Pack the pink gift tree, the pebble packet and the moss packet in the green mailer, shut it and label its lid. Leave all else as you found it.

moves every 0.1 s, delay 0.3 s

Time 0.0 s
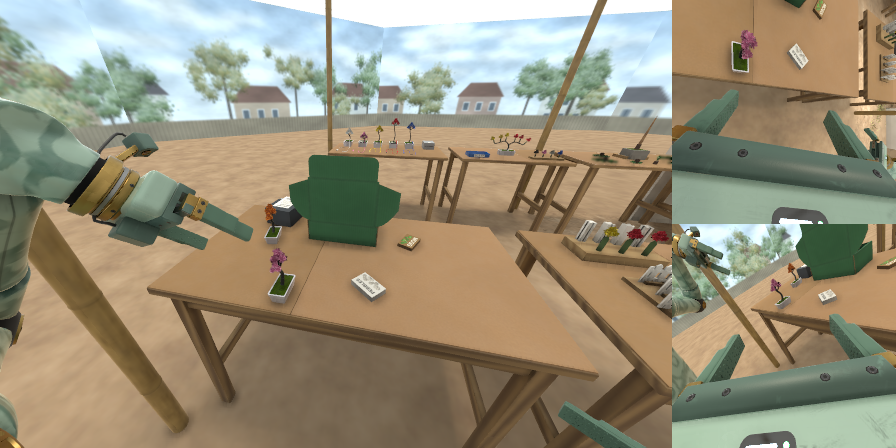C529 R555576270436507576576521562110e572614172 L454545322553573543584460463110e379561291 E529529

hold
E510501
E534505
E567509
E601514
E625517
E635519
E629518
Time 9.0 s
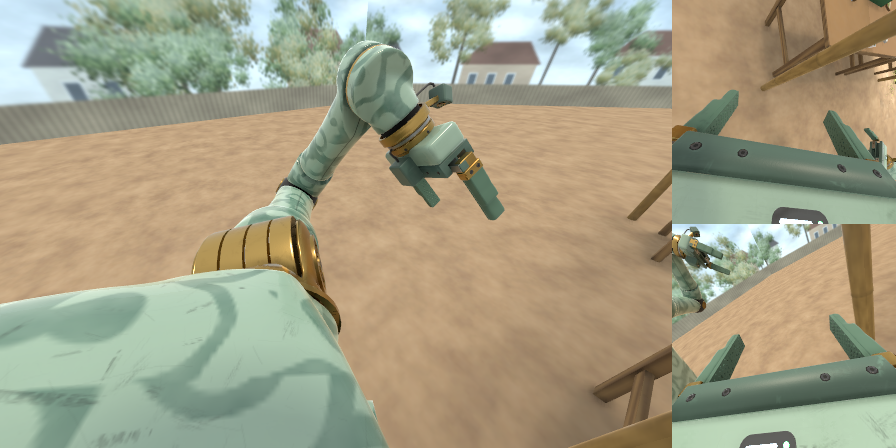C536 R570572209519507598596521480110e504611135 L546542321567573486524460411110e476558359 E580536

B513565471
B513569469
B513570469
B514572468
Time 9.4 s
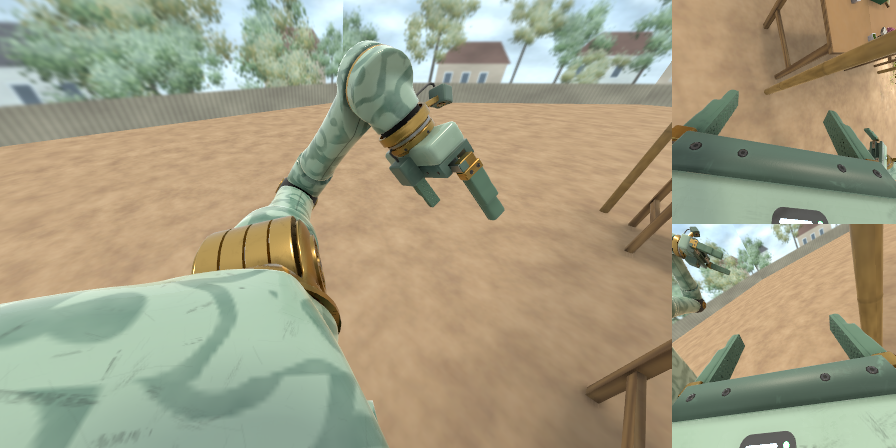C536 R570573209519507598596521480110e504611135 L546542321567573486524461411110e475558360 E580536

B514573468
B514574468
B514575467
B515576466
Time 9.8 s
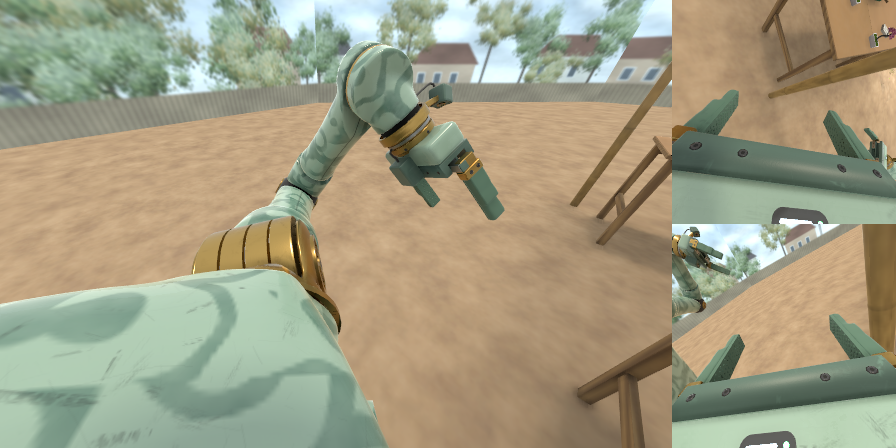C536 R570573209519507598596521480110e504611135 L546542321567573486524460411110e475558359 E580536

B515576466
B515577466
B515577466
B515578465
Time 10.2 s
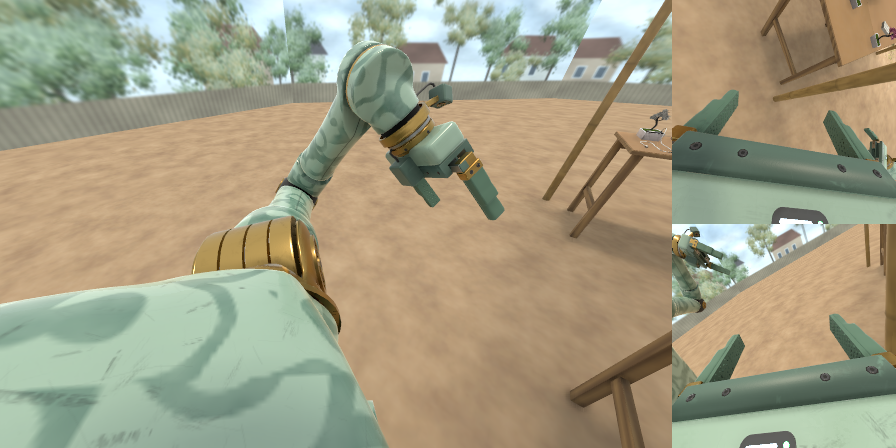C536 R570573209519507598596521480110e504611135 L546542321567573486524460411110e475558359 E580536

B515576466
B515575466
B515575466
B515575467
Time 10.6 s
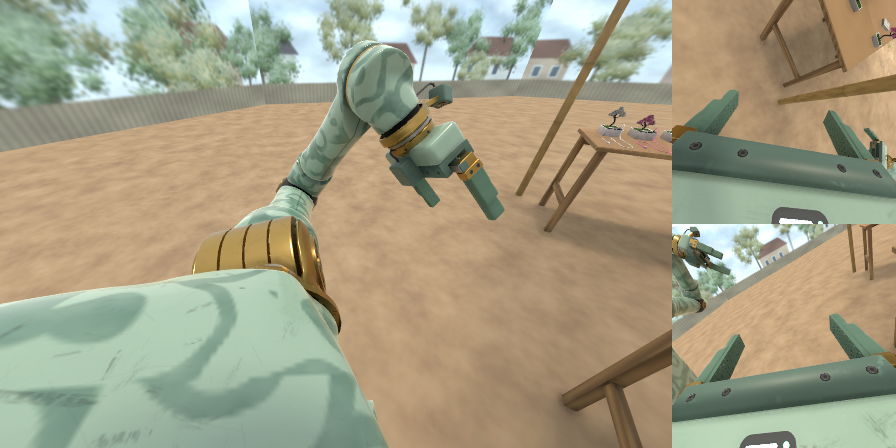C536 R570572209519507598596521480110e504611135 L546542321567573486524460411110e476558359 E580536

B514575467
B514574468
B514572468
B514571468
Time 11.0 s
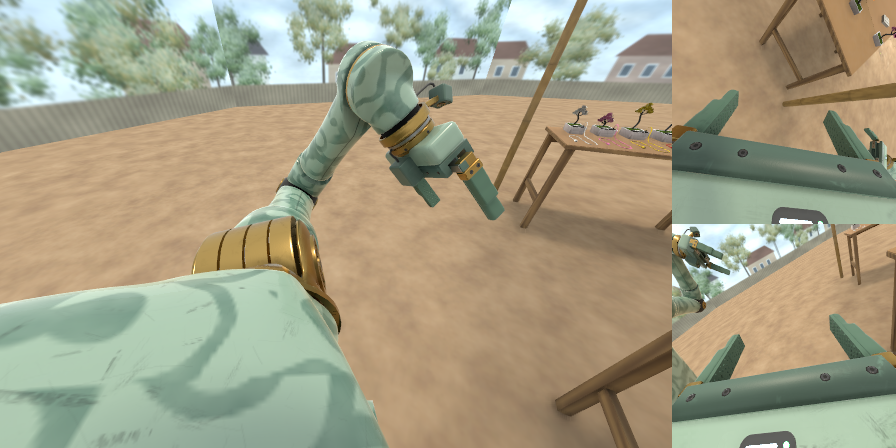C536 R570572209519507598596521480110e504611135 L546542321567573486524460411110e475558359 E580536

B513570469
B513567471
B512565471
B512563472
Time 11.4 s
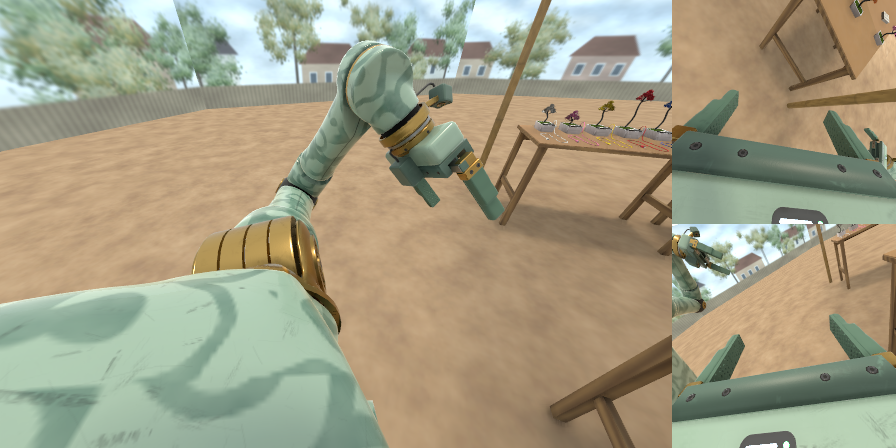C536 R569572209519507598596521480110e504611135 L546542321567573486524460411110e475558359 E580536

B512561473
B511559474
B510557474
B510554476
